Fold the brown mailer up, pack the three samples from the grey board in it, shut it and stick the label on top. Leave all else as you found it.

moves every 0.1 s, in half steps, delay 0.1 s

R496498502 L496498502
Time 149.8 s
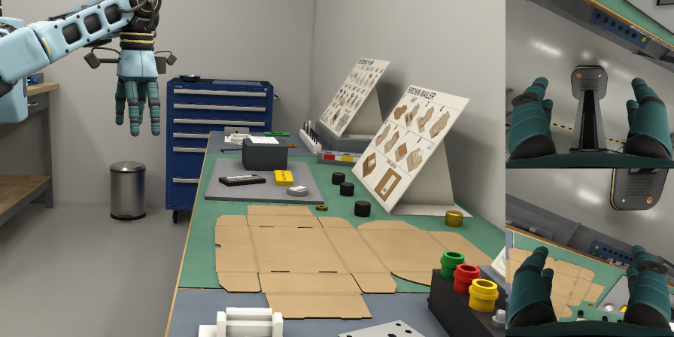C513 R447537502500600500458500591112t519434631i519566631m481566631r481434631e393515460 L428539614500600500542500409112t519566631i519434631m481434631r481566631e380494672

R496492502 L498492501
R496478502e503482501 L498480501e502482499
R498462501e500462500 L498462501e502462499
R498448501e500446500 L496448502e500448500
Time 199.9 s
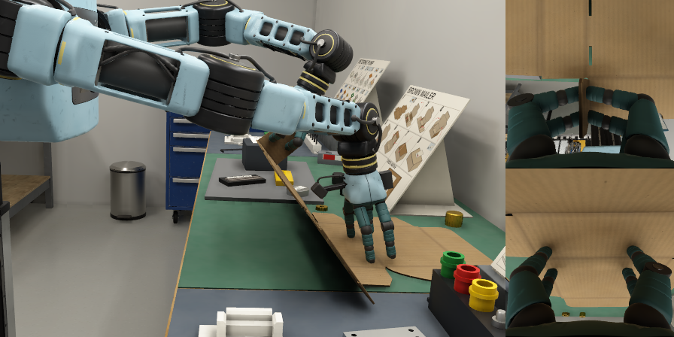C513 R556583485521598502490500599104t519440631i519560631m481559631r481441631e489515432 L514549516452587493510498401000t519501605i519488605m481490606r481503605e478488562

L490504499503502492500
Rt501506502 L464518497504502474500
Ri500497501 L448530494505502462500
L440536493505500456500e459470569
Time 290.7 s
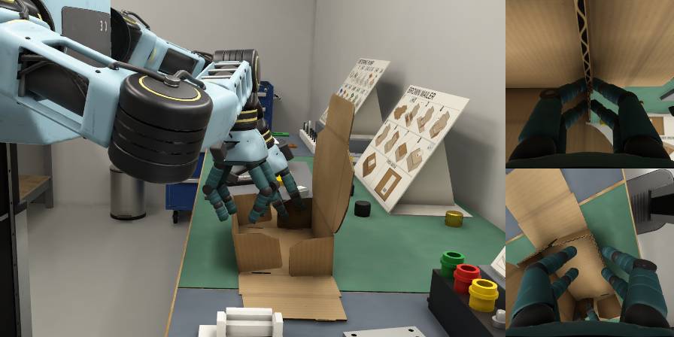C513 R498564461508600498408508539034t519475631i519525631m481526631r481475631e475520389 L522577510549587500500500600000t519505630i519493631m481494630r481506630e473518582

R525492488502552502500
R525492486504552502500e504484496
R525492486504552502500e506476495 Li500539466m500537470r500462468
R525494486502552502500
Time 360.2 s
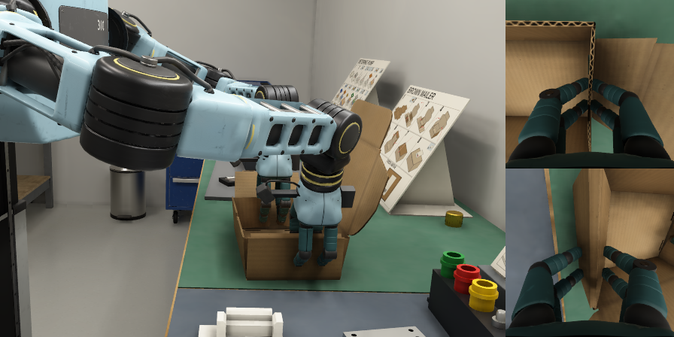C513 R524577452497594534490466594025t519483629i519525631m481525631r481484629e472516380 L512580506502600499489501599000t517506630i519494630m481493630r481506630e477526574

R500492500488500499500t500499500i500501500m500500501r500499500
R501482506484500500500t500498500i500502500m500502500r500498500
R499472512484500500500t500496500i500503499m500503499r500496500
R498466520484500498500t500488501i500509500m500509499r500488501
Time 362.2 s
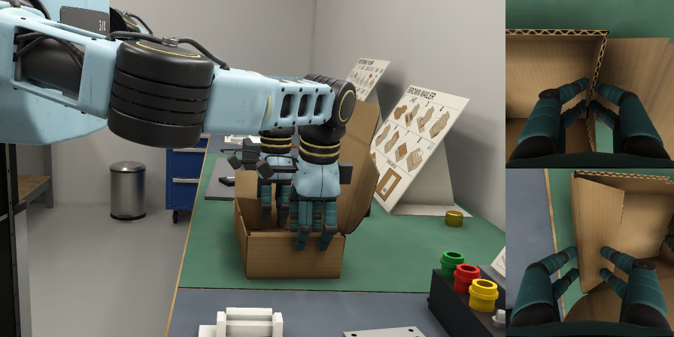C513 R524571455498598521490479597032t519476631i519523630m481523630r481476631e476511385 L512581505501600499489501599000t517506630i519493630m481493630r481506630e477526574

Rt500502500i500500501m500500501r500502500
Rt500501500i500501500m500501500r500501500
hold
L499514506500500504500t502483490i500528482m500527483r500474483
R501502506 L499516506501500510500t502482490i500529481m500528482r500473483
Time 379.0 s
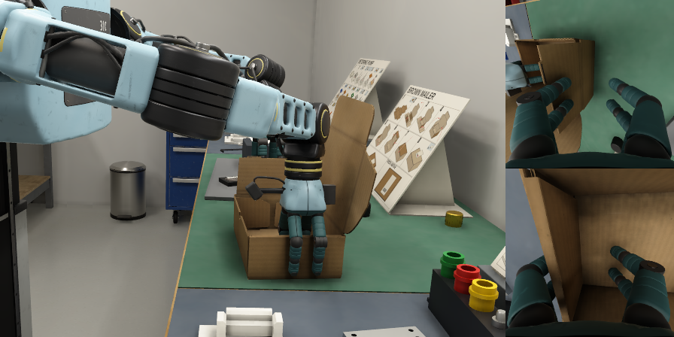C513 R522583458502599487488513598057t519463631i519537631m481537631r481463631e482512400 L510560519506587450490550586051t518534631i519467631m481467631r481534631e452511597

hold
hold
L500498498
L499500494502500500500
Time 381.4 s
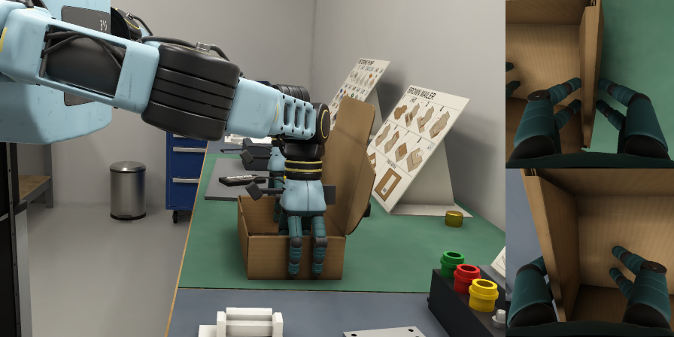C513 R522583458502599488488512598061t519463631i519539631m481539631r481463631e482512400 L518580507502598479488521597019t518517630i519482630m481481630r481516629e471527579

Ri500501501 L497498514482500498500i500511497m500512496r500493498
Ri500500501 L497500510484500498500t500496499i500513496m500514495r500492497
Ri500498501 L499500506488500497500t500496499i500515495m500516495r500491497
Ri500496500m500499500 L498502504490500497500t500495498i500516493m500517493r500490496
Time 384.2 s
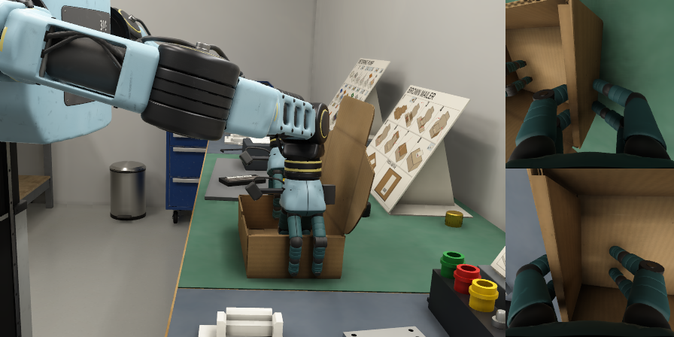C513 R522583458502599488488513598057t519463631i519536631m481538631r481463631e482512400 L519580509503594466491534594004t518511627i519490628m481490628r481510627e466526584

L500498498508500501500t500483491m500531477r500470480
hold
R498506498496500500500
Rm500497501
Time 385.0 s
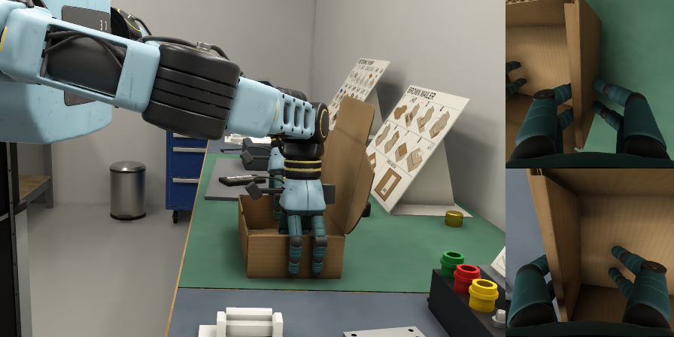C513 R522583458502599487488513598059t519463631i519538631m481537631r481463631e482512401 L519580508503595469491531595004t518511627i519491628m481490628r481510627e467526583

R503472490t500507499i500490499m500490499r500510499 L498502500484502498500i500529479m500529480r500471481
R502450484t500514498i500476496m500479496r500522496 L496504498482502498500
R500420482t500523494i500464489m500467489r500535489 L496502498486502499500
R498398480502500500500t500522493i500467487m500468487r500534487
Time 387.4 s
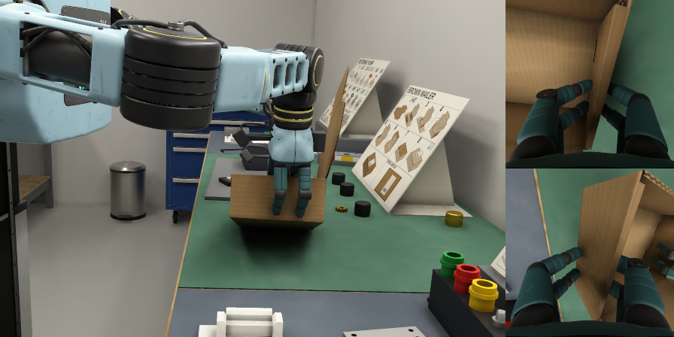C513 R515562462499599515490485598012t518482628i519511626m481507625r481478629e478508387 L519580513503593463493537593004t518517629i519497624m481493627r481513629e463525587

R515554472498500500500t500507500i500495500m500498501r500518496 L499504486502500500500t501493498m500507496r500491496
R514554475496500500500i500495500m500498501r500515497 L498502484t500494498m500507497r500492497
R512552481496500500500i500496500 L498504484t500495499
R513548485496500500500t500502499i500496499 L497504486m500506497r500493498
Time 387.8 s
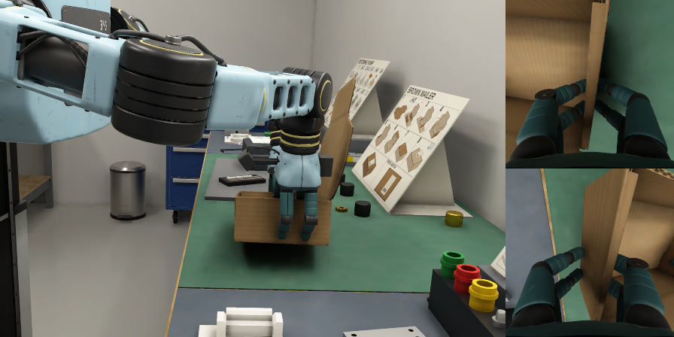C513 R518571457499599513491487599008t518486629i519511627m481508626r481483629e477511386 L519580511503593464494536593006t518516629i519495626m481492627r481513629e464525586

R511544489 L497504486500500502500t500496499
R511540491498500500500r500510497 L497504486
R511538493498502500500t500501500i500497499r500509497 L497504486i500507496m500506497
R509538493 L497504486500500500500r500494498
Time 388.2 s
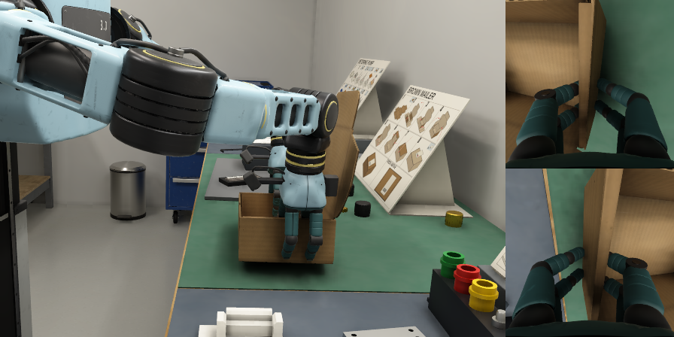C513 R520578455498599511492489599008t518486628i519509627m481508626r481484629e477514387 L519580510502594465493535593007t518516629i519493626m481492627r481514629e465526585

R508532495498500500500 L497504486i500508495
Rt500506499i500496499m500495499r500512496 Lt500497499r500494499
L497504492500502500500
R498502500500500498500
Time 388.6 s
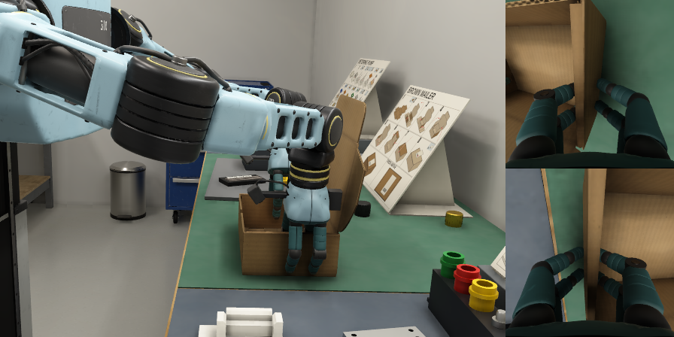C513 R521582454498599510492490599006t518486629i519509627m481507627r481485629e477516388 L519580509503594465493535594007t518516629i519493626m481492627r481514629e466526584

hold
Li500508496r500495499
Rm500495498
Rt500503499i500497499m500496499r500507498 Lt500498500i500506497m501505497
Rt500501500i500499500m500499500r500502500 L497504494502500500500t500499500i500505498m501504498r500496500
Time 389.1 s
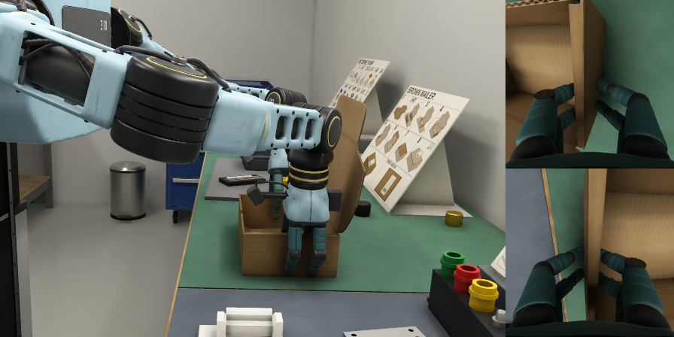C513 R521582454499600510492490599006t518487629i519509627m481507627r481486630e477516388 L519580509503594466493534594007t518516629i519493626m481492627r481514629e466526584

Rt500499500i500501500m500501500r500499500 L497504494504500502500r500497500
Rt500497500i500504500m500504500r500497500 L497504494506500501500m501504498
Rt500495500i500507501m500507501r500495500 L497504494506502501500i500504498m501503498
Rt500480501i500521503m500522503r500481500 Lt500500501m501503498r500496499
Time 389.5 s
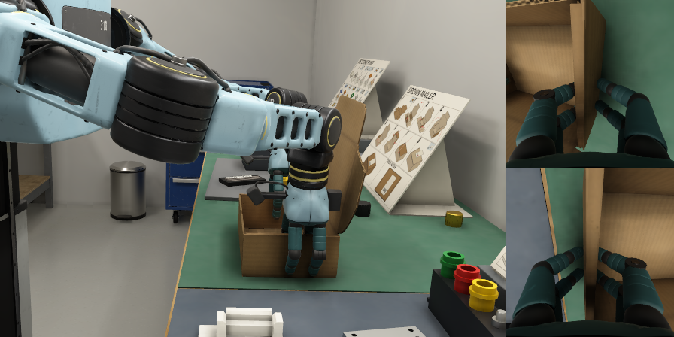C513 R521582454499600510492490599011t518484630i519511628m481510628r481482630e477516388 L519580508503595468493532594008t518516629i519492627m481491627r481515629e467527583

R498496500t500480501i500520503m500522503r500482500
R498484498t500487501i500517502m500518502r500488500 L496502496502500500500
R498470498t500497500 Lm501503499r500496500
R500458496i500505500m500505500 Li500503499m501502499
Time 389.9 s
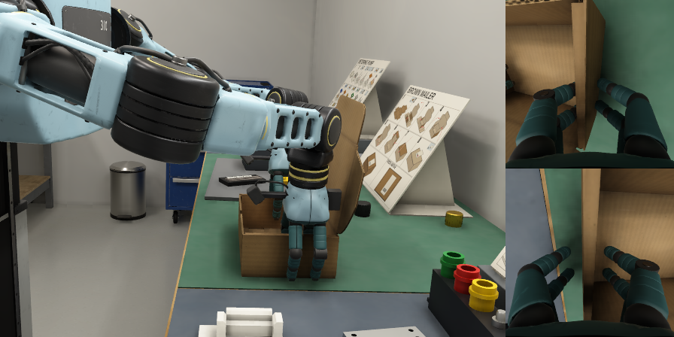C513 R521582454499599510492490599048t518465631i519529631m481529631r481467631e477515388 L519580508502595470493530595009t518517630i519492626m481491627r481515629e467527583

R500456496 Lm501503499
R500468498 Lm501503499
R498482498 Lt500499499
Lm501503498
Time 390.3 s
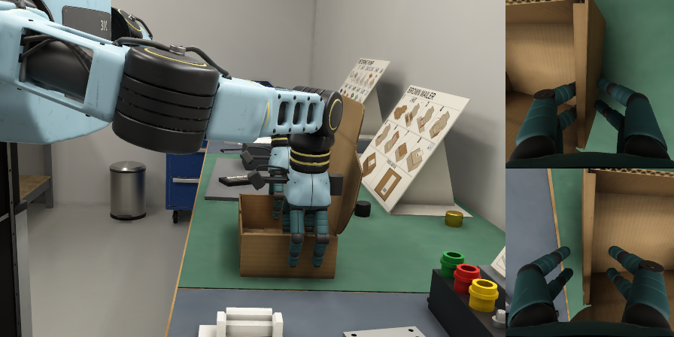C513 R522575454499599510492490599053t518465631i519534631m481534631r481466631e477513387 L519580508502595470493530595009t518517630i519492627m481491627r481515630e467527583

Lm501503498
Lm501503498
Lm501503499
Lm501503499
Lm501503499
R496498498 Lm501503498
Lm501503498
Lm501503498
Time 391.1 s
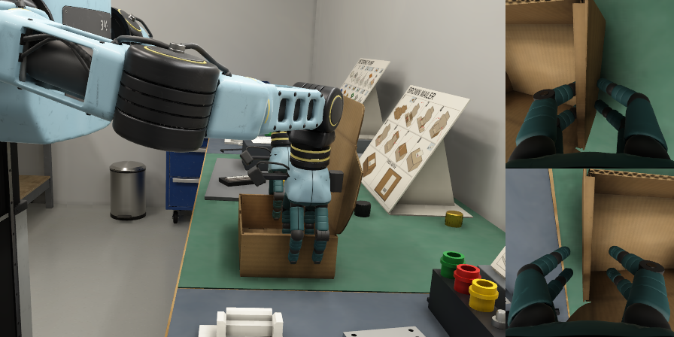C513 R521575454499599510492490599053t518465631i519534631m481534631r481466631e477513387 L519580508503595470493530595009t518517630i519492627m481491627r481514630e467527583

Lm501503499
Lm501503499
R498500498 L498502498m501503499
Lm501504498
R498482498 Lm501504498
R498456498t500501500i500499500m500499500r500501500 Lm501504498
R496432498502500500500t500512500i500488500m500488500r500512500 Lm501503499
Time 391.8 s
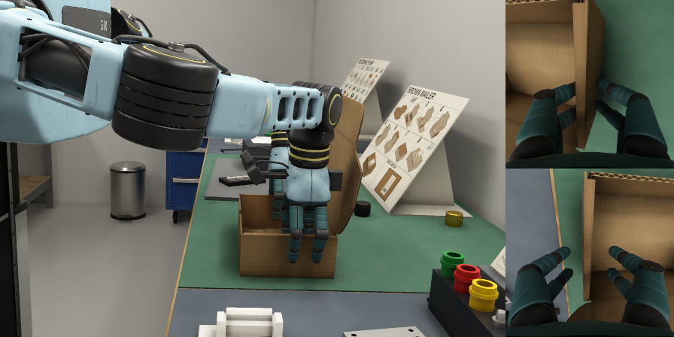C513 R521574454499600510492490599053t518465631i519534631m481534631r481466631e477512387 L519580508502595470493530595009t518517630i519492627m481491627r481514630e467527583

R492422501504500502500 Lm501503499
R482428506508500501500t500512500i500488500m500488500r500512500 Lm501503499
R473442515514500503500t500512500i500488500m500488500r500512500 Lm501504498
R467458531522500502500t500503499i500495499m500495499r500505499 Lm501504498
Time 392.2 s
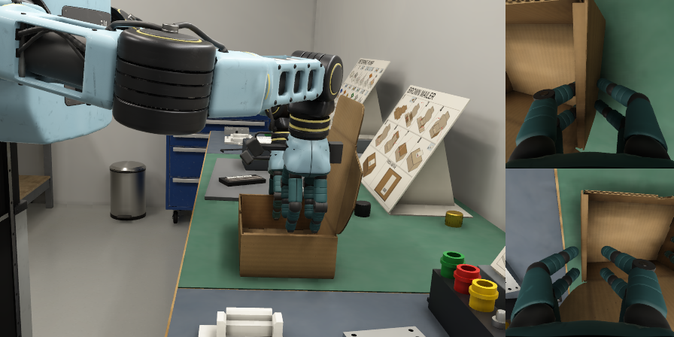C513 R519561455499599514492486599024t518481631i519521631m481521631r481479631e476508384 L519580508502595470493530595009t518517630i519492627m481490627r481514630e467527583

R461474554528498503500t500513495i500480492m500480492r500520492 Lm501504498r500497499
R461486572532498503500t500502499i500497499m500497499r500503499 Lm501503499
R460494586532498503500t500512496i500483493m500484493r500516493 Lm501503499
R461498592532500503500t500498503i500504504m500504504r500496504 Lm501503499
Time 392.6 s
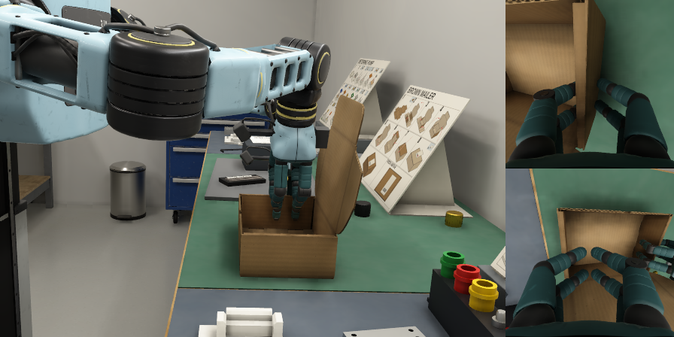C513 R513558465497596529492471595004t518489628i519509627m481509627r481491627e476510384 L519580508502595470493530595009t518517630i519492627m481490627r481514629e467527583

R463500594530500503500t500505498i500491497m500491497r500509497 Lm501503498
R465502596528500501500t500496502i500506503m500506503r500494503 Lm501503498
R469504595526500501500t500496502i500507503m500506503r500494503 Lm501503498
R471508597524500502500e514518543 Lm501503499
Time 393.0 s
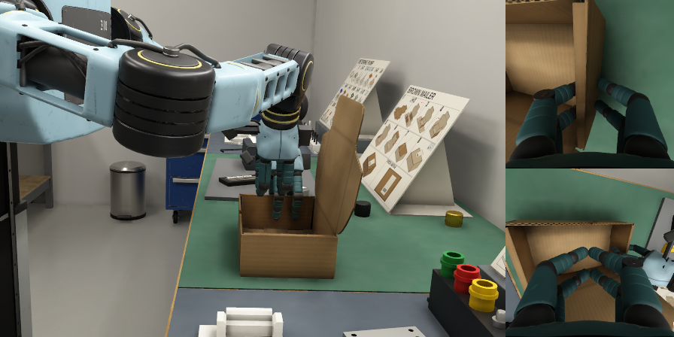C513 R509558479496591542492458590002t518490629i519507628m481509629r481491628e476514387 L519580508502595470493530595009t518517630i519492627m481490627r481514629e467527583

R471508599520500502500e515520551 Lm501503499
R475512597518500500500i500502501e515518555 Lm501504499
R475512595516498500500e512524557 Lm501504499
R481520576514500499500 Lm501503498
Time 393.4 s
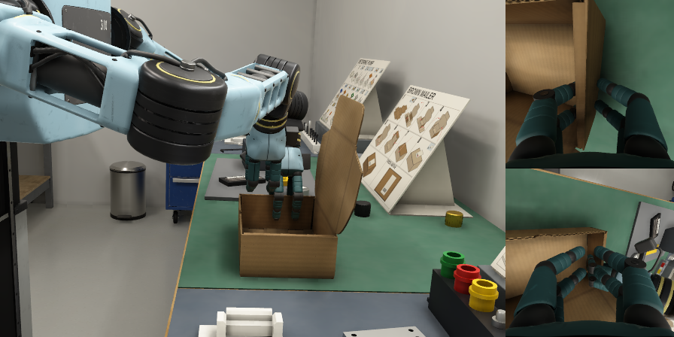C513 R504560497495585552493447585012t518486631i519514631m481514631r481487631e479518396 L519580508502595470493530595009t518517630i519492627m481491627r481514629e467527583

R487526552 Lm501503498
R493526527506500499500 Lm501503498
R497518510 Lm501504499
Lm501504499
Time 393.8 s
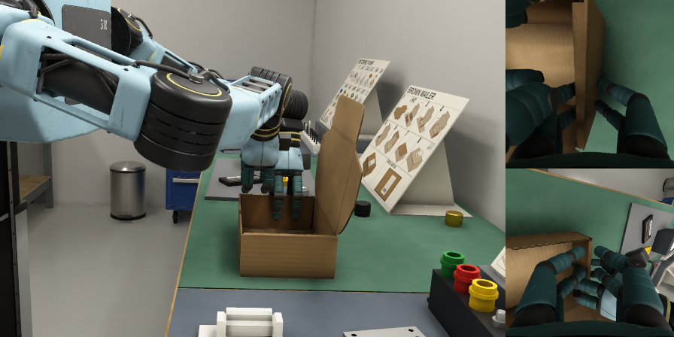C513 R503563503495583556492444583012t518486631i519514631m481514631r481487631e480520401 L519580508502595470493530595009t518517630i519492627m481490627r481514629e467527583

Lm501504499
Lm501503498
Lm501503498
R498500496 L498502496498500500500t500499500i500505498m501504498
R498508498 L498502498496500500500t500498500i500505497m501505498r500496499
R498514498 L498502498492500501500m501505498
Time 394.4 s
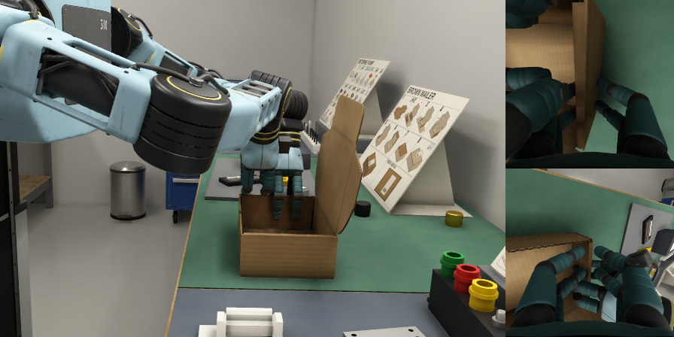C513 R503564504495583556492444582012t518486631i519514631m481514631r481486631e479521401 L519580508502595470493530595009t518517630i519492627m481490627r481514629e467527583

R500520498 L498502498488500499500m501505498
R500520498 L498502498488500499500m501505498
R500520498 Lm501505498
R500518496 Lm501506498
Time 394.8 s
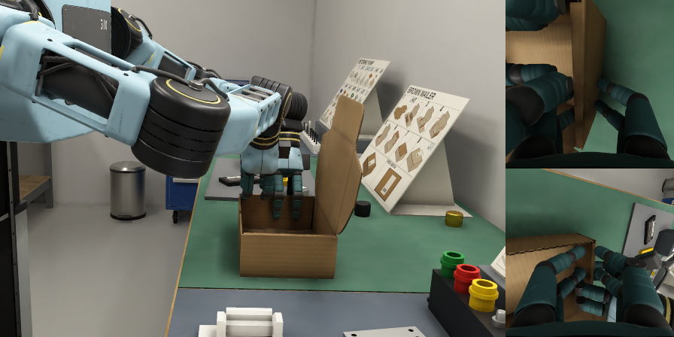C513 R503567504495583556492444582012t518486631i519514631m481514631r481486631e479522401 L519580508503594465493535594009t518517630i519492626m481490627r481514629e466526584

R500514496 Lm501506498
R499512494 Lm501506497
Lm501506497
Lm501505497
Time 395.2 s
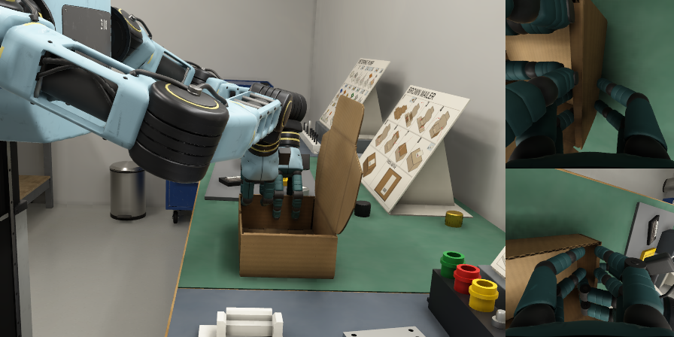C513 R503569503494583556492444582012t518486631i519514631m481514631r481486631e478523401 L519580508503593464493536593009t518517630i519492626m481491627r481514629e465526584

Lm501505497
Lm501505497
Ri500498499 Lm501506498
Rm500498499 Lm501506498
Lt500491497i500519489m501517491r500486495
Lt500482492i500529478m501529480r500473486
R498504498i500497500 Lt500479489i500532473m501532475r500468481
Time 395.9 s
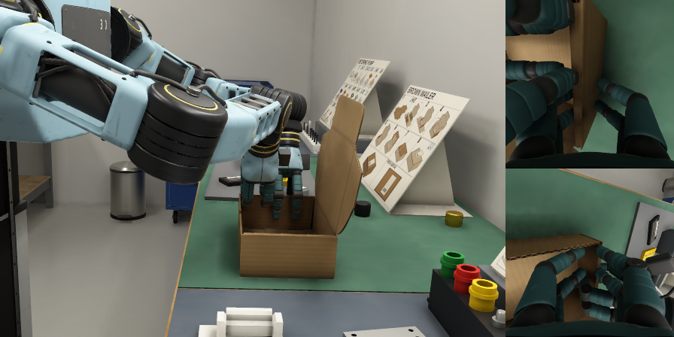C513 R503569503495582556492443582013t518486631i519515631m481515631r481486631e478523401 L519580508503593464493536593007t518516630i519493626m481492627r481514629e465526584

Lt500480490m501531475
R498506496i500496499m500497500 L498502496m501530476r500469482
R497512494i500495499 Lm501530476
R497516492i500494498m500496499 L498504496i500531473m501530476
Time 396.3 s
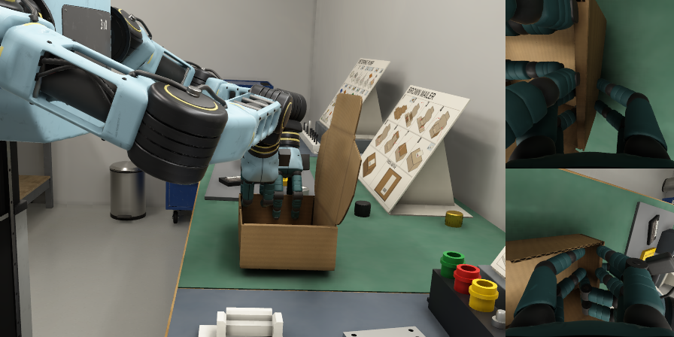C513 R503570503495582557492443582015t518486631i519517632m481516631r481486631e478524401 L519581508503593464493536593005t518515629i519494625m481493626r481513629e465526584

R497520492i500493498m500495499 Lt500482492i500530475m501529478r500471484
R497524492i500491497m500494499 Lt500491497i500516490m501515491r500485494
R497526492i500489497m500492498 Lt500501500i500499500m500499500r500501500
R497528492i500487496m500490498 Lt500502500i500498500m500498500r500502500
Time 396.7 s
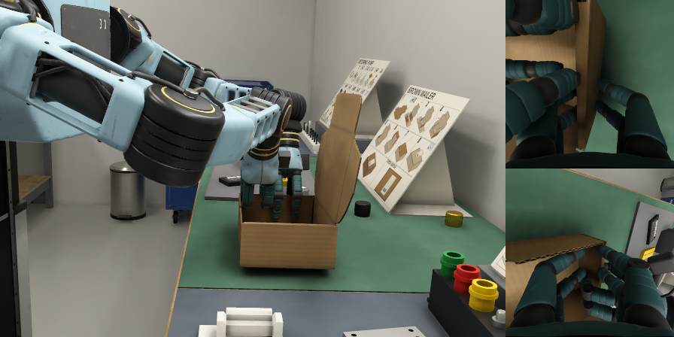C513 R503570503495581558492442581018t518486631i519520633m481519632r481486631e478524400 L519581508503593464493536593007t518516629i519493626m481492627r481514629e465526584

R497528494i500486496m500489498 Lt500504500i500496500m500496500r500504500
R498528496i500485495m500488497 L498502496t500513501i500484502m500484502r500513501
Ri500484495m500487497 Lt500516501i500479504m500480503r500517501
Ri500483495m500486497 Lt500510501r500514501
